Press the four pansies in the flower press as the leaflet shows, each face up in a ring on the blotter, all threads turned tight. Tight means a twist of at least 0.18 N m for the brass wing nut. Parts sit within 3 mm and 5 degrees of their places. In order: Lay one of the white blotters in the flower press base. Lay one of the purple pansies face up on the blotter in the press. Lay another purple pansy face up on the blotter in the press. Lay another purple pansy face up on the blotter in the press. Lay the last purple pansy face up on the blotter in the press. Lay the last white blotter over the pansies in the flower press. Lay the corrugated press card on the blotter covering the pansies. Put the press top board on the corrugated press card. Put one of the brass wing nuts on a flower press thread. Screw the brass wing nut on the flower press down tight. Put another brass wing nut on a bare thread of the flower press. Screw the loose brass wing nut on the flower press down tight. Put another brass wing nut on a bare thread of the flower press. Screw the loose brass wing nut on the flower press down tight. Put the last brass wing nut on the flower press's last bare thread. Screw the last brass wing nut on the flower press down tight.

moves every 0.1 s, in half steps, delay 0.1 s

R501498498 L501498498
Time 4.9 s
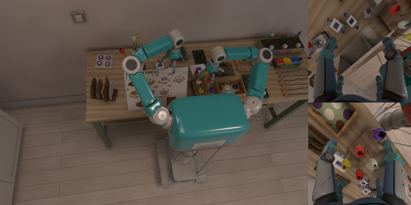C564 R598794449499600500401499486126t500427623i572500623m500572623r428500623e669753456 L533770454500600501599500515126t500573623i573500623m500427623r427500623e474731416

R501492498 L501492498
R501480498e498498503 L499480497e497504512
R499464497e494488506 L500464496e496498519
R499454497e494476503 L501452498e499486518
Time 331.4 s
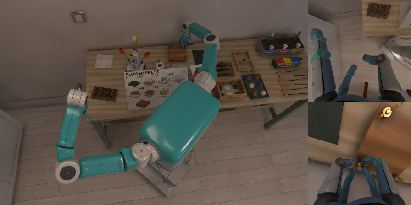C564 R568834548499600500415499553019t500484623i517500623m500516623r483500623e598759485 L411746357474594521563500577024t500519623i594500610m500482623r404500608e418727281

R501498498501614498500
R502498501500616500500
R503498499500616500500r501500499
R501498498501616498500
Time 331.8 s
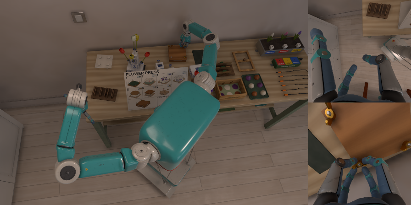C564 R568834548500600500475500597019t500484623i517500623m500516623r483500623e597758485 L411746357474594521563500577024t500519623i594500610m500482623r404500608e418728281

R501498498501616498500e496494502
R501496498501616498500
R501492498501606498500
R500478500
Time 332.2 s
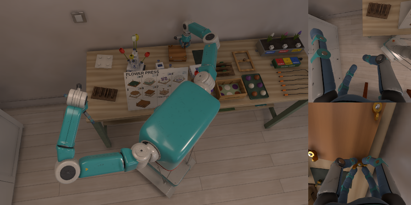C564 R568834548501600500557499582019t500484623i517500623m500516623r483500623e597757485 L411746357474594521563500577024t500519623i594500610m500482623r404500608e418728281

R500464500500498500500
R501472498499448502500
R501490498499418502500
R503498499499406502500e499496502
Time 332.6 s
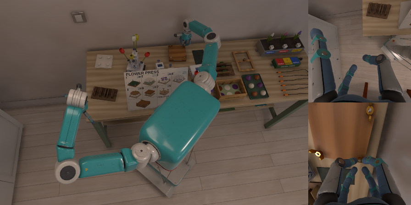C564 R568830548500600500548500588019t500484623i517500623m500516623r483500623e598755485 L411746357474594521563500577024t500519623i594500610m500482623r404500608e418728281

R503498499499406502500r500500501
R500496500499406502500
R501498498500404500500
R501498498499404502500
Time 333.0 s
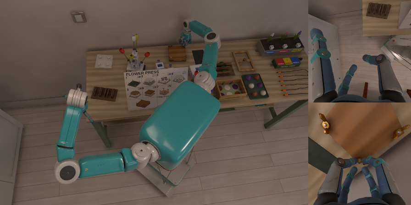C564 R568829548500600500479500598019t500484623i517500623m500516623r483500624e598754485 L411746357474594521563500577024t500519623i594500610m500482623r404500608e418727281

R503500499499404502500
R500506500501404503500
R500514500500418500500
R501520498500488500500
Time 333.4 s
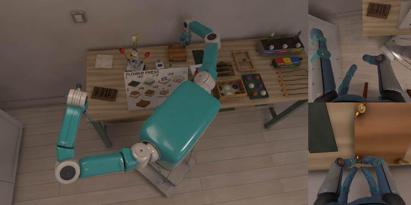C564 R568831548500600500416500555019t500484623i517500623m500516623r483500624e598757485 L412746357474594521563500577024t500519623i594500610m500482623r404500608e418727281

R501520498500560500500e493502500
R503510499501594498500e492496502
R500500500501600498500
R501498498501602498500
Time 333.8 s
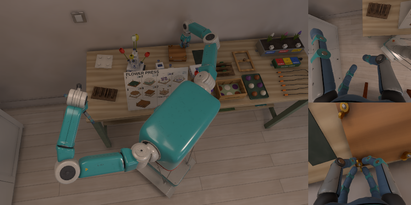C564 R568834548500600500452500588020t500483624i517500623m500517623r483500624e597757485 L411746357474594521563500577024t500519623i594500610m500482623r404500608e418727281

R501498498500602500500
R500498500500600500500t500500499
R501498498501600498500
R501498498501602498500
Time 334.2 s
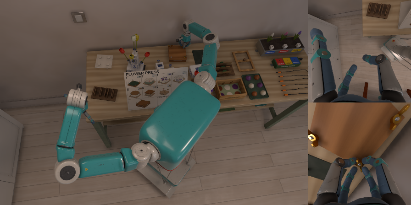C564 R568834548500600500525500597020t500483623i517500623m500517623r483500624e597757485 L411746357474594521563500577024t500519623i594500610m500482623r404500608e418727281

R500494500501592498500
R501476498
R501458498500494500500t500498500i502500500m500502500r498500499
R502454501501442503500e510474499
